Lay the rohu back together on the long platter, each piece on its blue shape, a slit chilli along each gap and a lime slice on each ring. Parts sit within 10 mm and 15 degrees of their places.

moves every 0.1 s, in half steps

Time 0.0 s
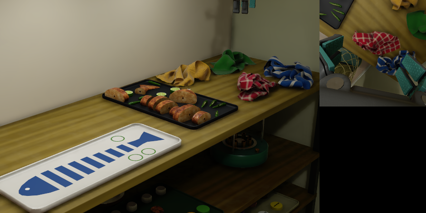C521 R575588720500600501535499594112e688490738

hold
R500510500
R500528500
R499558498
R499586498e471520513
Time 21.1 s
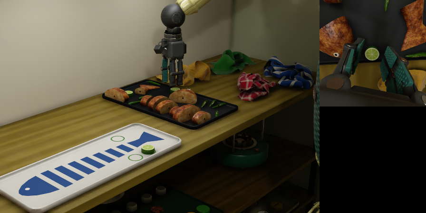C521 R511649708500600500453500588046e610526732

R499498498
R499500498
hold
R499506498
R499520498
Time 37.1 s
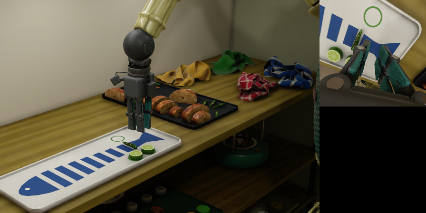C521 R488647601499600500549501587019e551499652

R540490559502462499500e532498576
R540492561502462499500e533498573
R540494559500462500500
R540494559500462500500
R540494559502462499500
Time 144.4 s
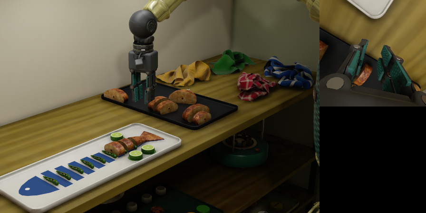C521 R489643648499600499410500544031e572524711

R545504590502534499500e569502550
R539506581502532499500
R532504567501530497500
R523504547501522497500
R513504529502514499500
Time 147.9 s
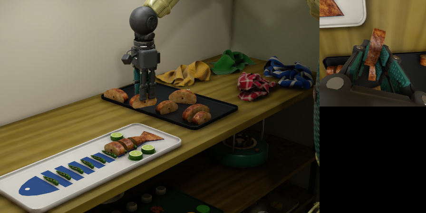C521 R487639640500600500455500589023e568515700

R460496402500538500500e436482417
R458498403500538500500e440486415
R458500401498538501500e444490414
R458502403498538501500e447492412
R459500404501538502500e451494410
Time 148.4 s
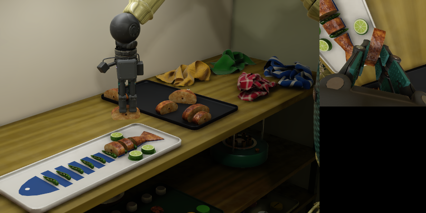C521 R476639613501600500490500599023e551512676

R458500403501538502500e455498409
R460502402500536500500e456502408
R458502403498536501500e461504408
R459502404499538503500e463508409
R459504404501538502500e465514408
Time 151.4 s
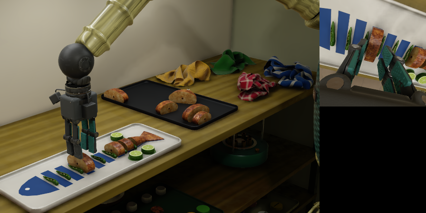C521 R451647557500600500566500575034e530521621

R506478583500498500500e517474562
R508488600e518480573
R507492609500498500500e520482579
R508494610500498500500e522484578
R510494610502496499500e523488575
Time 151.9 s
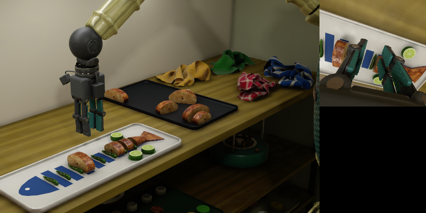C521 R453642585499600499565501576034e536515641

R508496610e523492575
R508496610500498500500e526494576
R509498608500498500500e527496574
R508498610502498499500e527500574
R509498608502496499500
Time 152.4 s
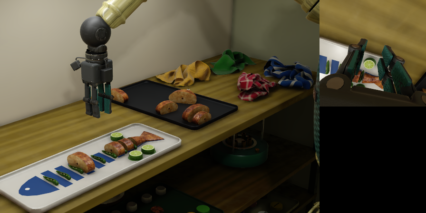C521 R456641615500600500563500578034e543514662

R507500609
R507500609500498500500e530506567
R507500609500498500500e532510571
R508500610500498500500e532512567
R508500610500496500500e532512562
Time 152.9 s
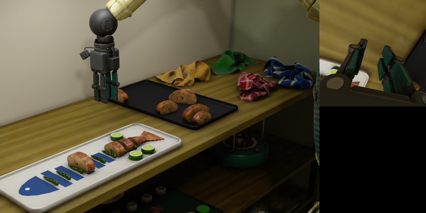C521 R458642646500600499561501579034e552516681

R510502610e533514560
R509502608502498499500e533516558
R509504608502498499500e529520555
R508506600500498500500e528518549
R506506587500498500500e525518541
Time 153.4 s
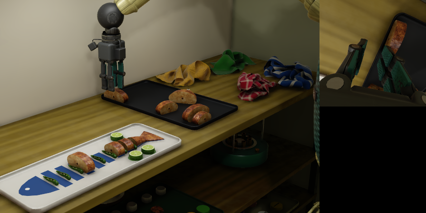C521 R460642673500600500559500581034e561521697

R505504564e518516529
R502504543503498501500e511512519
R502504523e504506509
R501502508
hold
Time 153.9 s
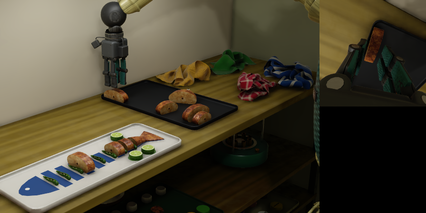C521 R461644687500600500558500582034e563523702

hold
hold
R502512499500502500500
R503526501500504500500
R500532500500504500500
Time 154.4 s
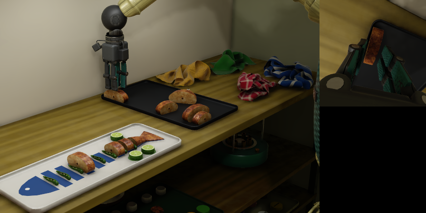C521 R461648687500600500559500581034e563524702

R499532498
R501522497
R502512499
R500506500
R500504500
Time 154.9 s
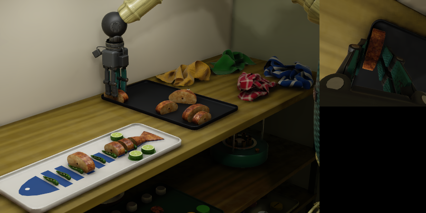C521 R461652687500600500559500580034e560527702

hold
R502500499500500500486
hold
hold
R499498498
R499496498
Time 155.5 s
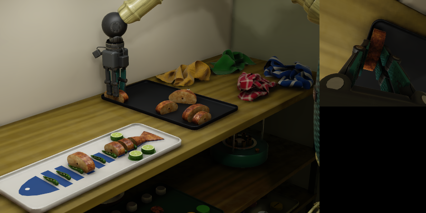C521 R461653687500600500559500580023e560527702

R499480498500500500496
R500460496e512484501
R499448474e510476493
R495448445e498470477
R489456417e486466458
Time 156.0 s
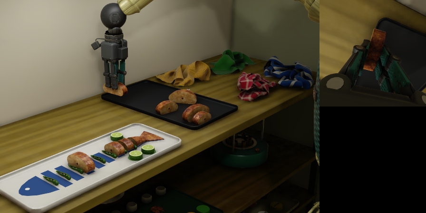C521 R461643681499600500559501580023e562522699

R487464398502502499500e477470449
R488476391
R488480389499502498500
R485484388497504499500e467484442
R485488388e468488444
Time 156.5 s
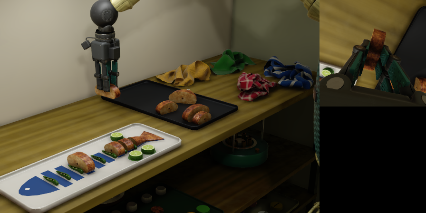C521 R457636652500600500561500579023e554514683

R486490390e468488438
R486492390500502500500e469490435
R487494388e468496433
R487496388500502500500e469498431
R486496390e471500430
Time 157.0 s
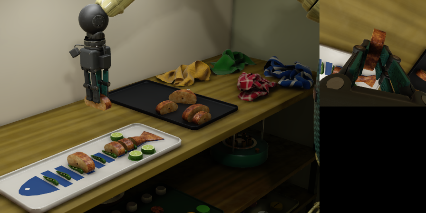C521 R453635621500600500563500578023e545512665

R486498390498502501500e471502430
R487500388e470504428
R486500390501502502500e471506425
R486504390500504500500e473512425
R488506389e474516424
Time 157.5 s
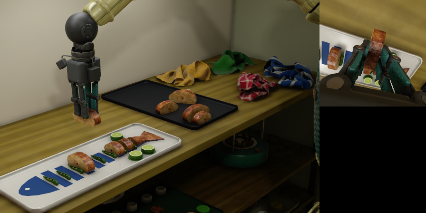C521 R449635591500600500564500576023e537514644

R486508390e474520424
R485508388501502502500e476522423
R486514390
R488518396498502501500
R489524408498502501500
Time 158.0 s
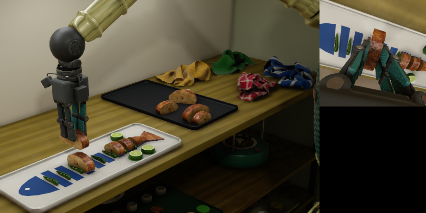C521 R445639560500600500566499575023e530521622

R491530427e483536446
R494530457
R496528482
R498514496
hold
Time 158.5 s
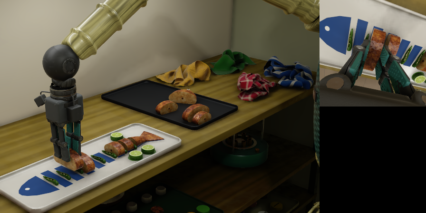C521 R443646549500600500566500575023e527528613

hold
R503500501
R501502502
R501512502
R500524500
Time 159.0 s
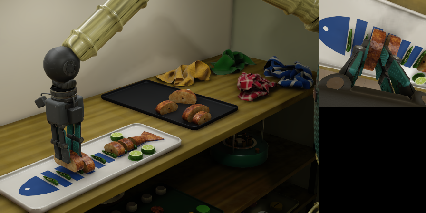C521 R444648550500600500566500575023e527528613

R500526500
R500518500
R500508500
R502504499500500500510
R500502500500500500504
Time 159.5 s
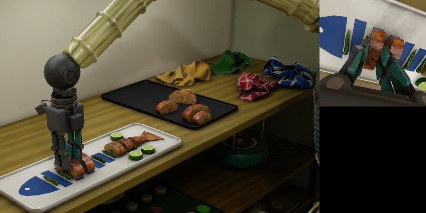C521 R444652549500600500566500575032e526531612

R500496500
R500472500
R506450504e513472514
R528452527500496500500e519456537
R551472556500488500500e526446558
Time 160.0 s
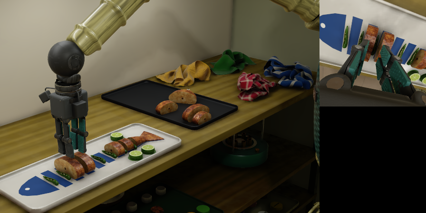C521 R446644552500600500565500576027e529525616

R564484574500478500500e531444574
R571490580500470500503e532450582
R572492582499466498500e534456586
R573494584501464497500e535464587
R573496584502464499500e537468587
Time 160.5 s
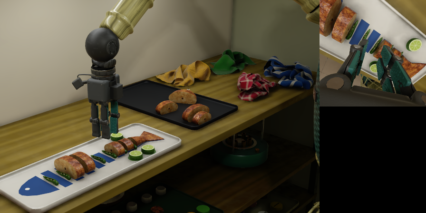C521 R467641576499600500539500592030e538511638

R573498584500464500500e539472586
R574498583501462497500e542476589
R574498583501462497500e544482588
R572500582502462499500e547484586
R573500584502464499500e550488587
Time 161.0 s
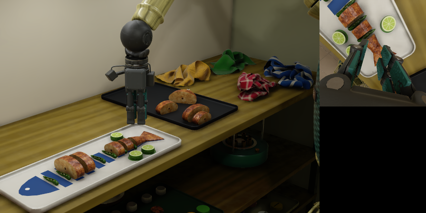C521 R487640599499600500504500600030e550504662

R572500582501464497500
R572500582499464498500
R572502582500464500500e560498585
R573502584502462499500e564502588
R572502582502464499500e567506586
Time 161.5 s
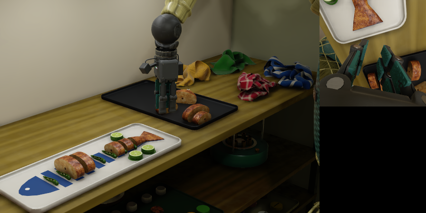C521 R507641621499600499469500595030e567503687

R572504582501464497500e573510584
R574504581501462497500e577514584
R570504578502464499500e580516580
R561506571502466499500e573520570
R550508558502468499500e564522559
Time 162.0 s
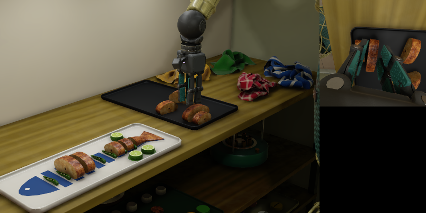C521 R526642642499600499439500579030e588507709

R534508542502476499500
R521506528502484499500
R508504514
hold
hold
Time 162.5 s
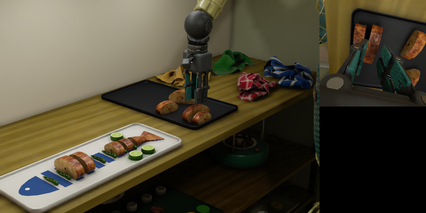C521 R530643648499600500431500573030e596510716

R499498498
hold
hold
R500512500500498500500
R501524497
R501526497
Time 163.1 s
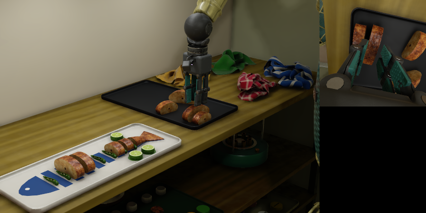C521 R530646647500600500431500572030e593511715

R500524500
R500518500
R500510500e493508503
R499506498
hold
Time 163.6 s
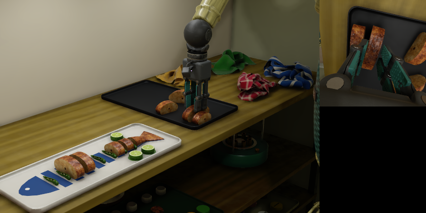C521 R530650647500600500431500572030e590512715

hold
R502500499500500500490
hold
R500500500
hold
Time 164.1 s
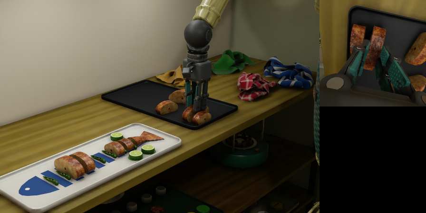C521 R530650647500600500431500572023e590512715

R500498500
R500486500
R499472498
R501458497
R498450495e528486505
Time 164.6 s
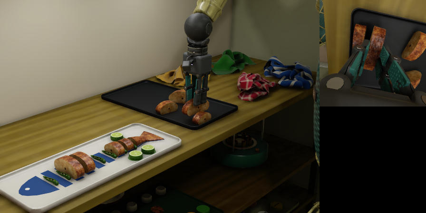C521 R530643647499600500431500572023e594510715

R484452479500504500500e506484489
R464458459499510498500e474476468
R446466439501518497500e447472445
R436474426502526499500e431472430
R432482421501532502500e427476425
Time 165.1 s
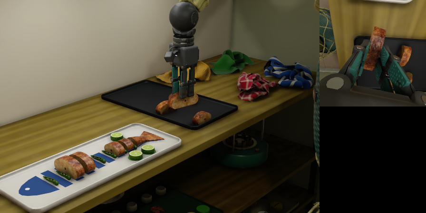C521 R517634633501600501443500582023e585504704

R432486421498534501500
R430488422498534501500
R430490422499534503500e436490421
R432492421499532503500
R432494421498532501500
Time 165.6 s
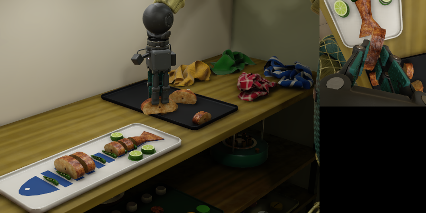C521 R498631611500600500472500596023e566500682

R430496422500534500500e442502419
R429498420500534500500e444506420
R430498422499534503500e450508417
R430498422499534503500e452510418
R430498422501534502500e454514418
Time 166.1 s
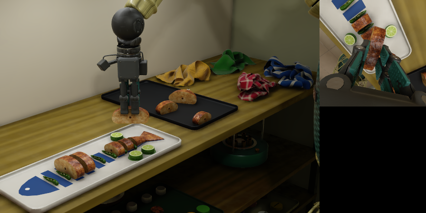C521 R479631589501600500505500600023e551502658

R430502422500534500500
R430504422498532501500
R430504422499532503500
R430504422501534502500e462530416
R430506422501534502500e462538421
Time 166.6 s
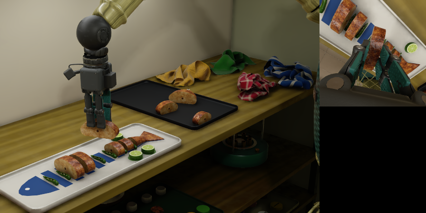C521 R461632570501600500533499594023e539509635

R429508425499532503500e466540419
R431512426499532503500e467546416
R432516423501534502500e469554415
R435520428501532502500e468560420
R445526441501524502500
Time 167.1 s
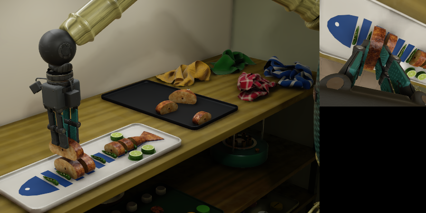C521 R441637546501600500562499579023e529523612

R459532457499516503500
R477532478499510503500
R490526493
R499514503
hold
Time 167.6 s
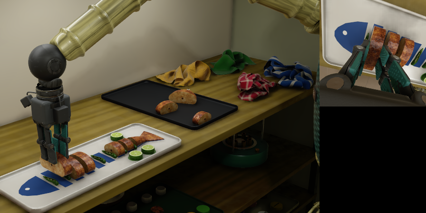C521 R437644542500600500567500575023e526532604

R499498503
hold
R500502500
R501512502
R501524502
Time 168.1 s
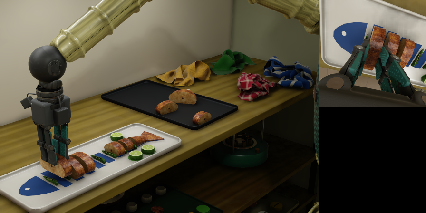C521 R437645542500600500567500575023e526533604

R498524501500498500500
R500518500
R500510500
R502506499500500500510
R500502500500500500504
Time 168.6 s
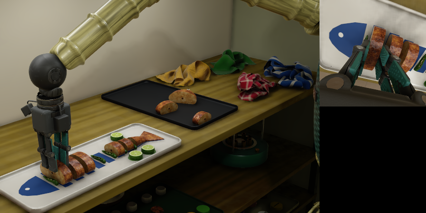C521 R437649542500600500566500575027e525535604

R500496500
R500476500
R506460504e508478512
R526464523500496500500
R548480549500490500500
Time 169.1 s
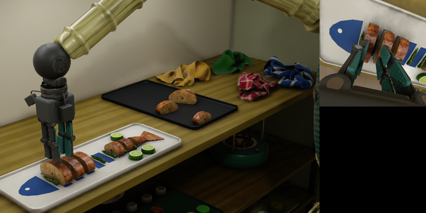C521 R440643546500600500564500577028e527530607

R564488563500480500500
R574492572500470500509e526440578
R577494573500466500500e527448584
R577496575499466498500e531454583
R576498576501466497500e532460580
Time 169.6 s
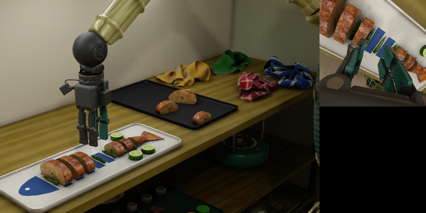C521 R461641566499600500540501592037e535514627

R576498577501464497500e534464581
R577498575501464497500e536468580
R578500577500464500500e539470581
R576500576500464500500e538474579
R575500574501464497500e540480579
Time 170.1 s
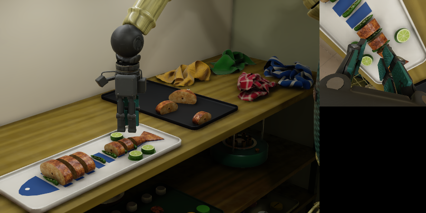C521 R482641587499600499507501600037e545504649

R576502576501466497500e542482578
R576502577502466499500e545486581
R576500576502464499500
R577504575501464497500
R576504576501464497500
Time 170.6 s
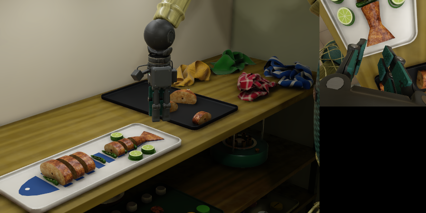C521 R501641605499600500477500597037e559500671

R575504574500466500500e558498579
R575504574500466500500e560502580
R576506576502464499500e562506580
R574508576502464499500e565508576
R571510571501466497500e566510573
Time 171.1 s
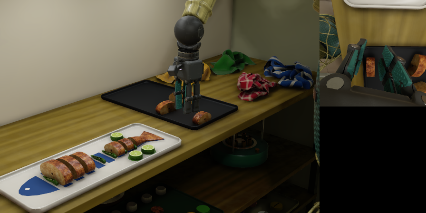C521 R524643628499600499442500582037e576500693

R563508562502468499500e560514565
R552510551502468499500
R534512537502476499500
R519512522502486499500
R509506509
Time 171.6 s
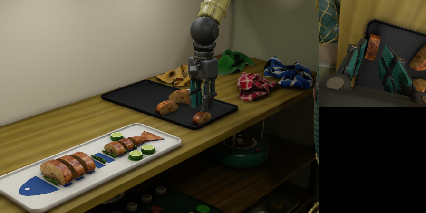C521 R534646639499600499426500567037e588504706

hold
R500500500
hold
hold
hold
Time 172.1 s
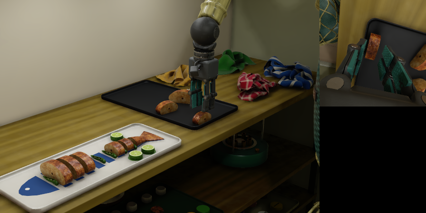C521 R534646639500600500426500567037e588504706

R501512497500498500500
R501526497
R499532498
R500530500e477516497
R500520500500498500500e485514500
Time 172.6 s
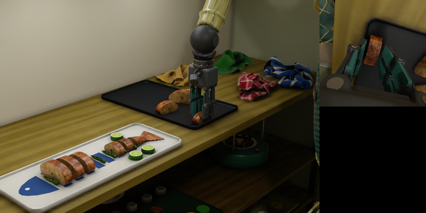C521 R534652639500600500425500567037e583506705

R502514499e488508499
R499506498e495504498
R499502498
hold
R502500499500500500484
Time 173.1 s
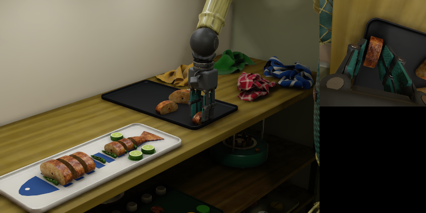C521 R534655639500600500425500566037e582508705

hold
hold
R500500500
hold
hold
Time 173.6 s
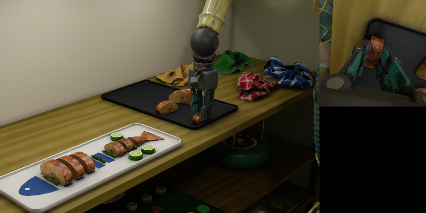C521 R534655639500600500425500566024e582508705

hold
hold
R499496498500500500497
R499480498500500500497
R498462496500502500497
R483456481500514500497
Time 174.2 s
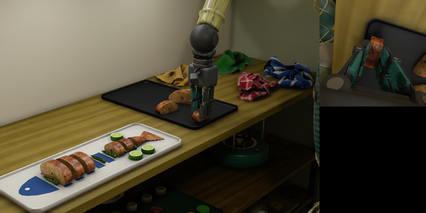C521 R534651639500600500425500567023e585506705

R464460464502528499497e484478470
R447470449502534499497
R436478441500536500497
R433484438500538500497
R434488436500538500497e444492435
